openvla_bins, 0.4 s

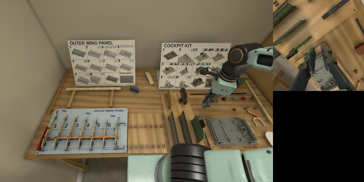R 342 59 621, -1 63 78, 35 -73 59, 18. Base. Head -1 52. Camera 1536, 0 -62 -78

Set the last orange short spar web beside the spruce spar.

204 127 138 128 138 142 33 128 128 128 128 128
